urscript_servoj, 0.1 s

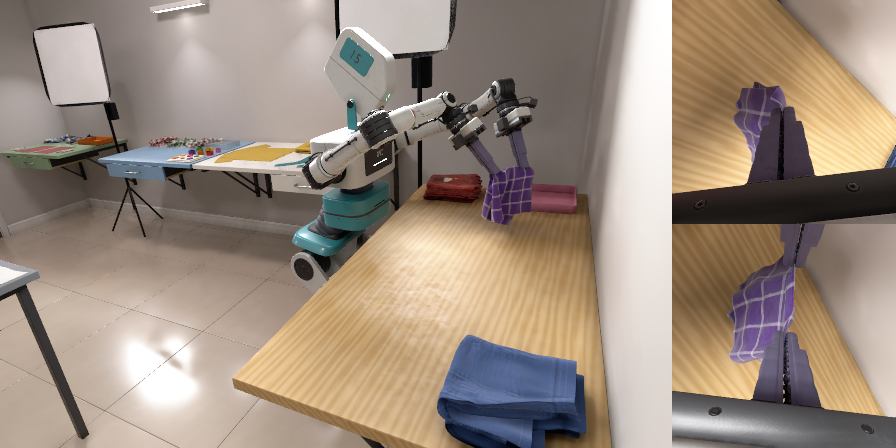R joints 121 14 -93 93 -97 83 25, 545 4 996, 62 4 -78, 66 -58 49, 3. L joints 105 26 -75 72 -87 85 97, 613 85 998, 37 -33 -87, 65 -57 50, 2. Torso joints 189. Base. Camera 862 -1292 1369, -54 75 -38, 83 56 -8
servoj([2.1163, 0.2478, -1.6193, 1.6280, -1.6906, 1.4551, 0.4296]) # right
rq_move(250) # right
servoj([1.8392, 0.4619, -1.3080, 1.2588, -1.5109, 1.4873, 1.6993]) # left
rq_move(251) # left
set_torso([0.189])
set_base([0.000, 0.000, 0.0000])

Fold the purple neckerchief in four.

servoj([2.1065, 0.2574, -1.6381, 1.6352, -1.7599, 1.3958, 0.3218]) # right
rq_move(247) # right
servoj([1.8251, 0.5363, -1.3116, 1.3741, -1.5804, 1.4033, 1.8364]) # left
rq_move(255) # left
set_base([0.000, 0.000, 0.0001])
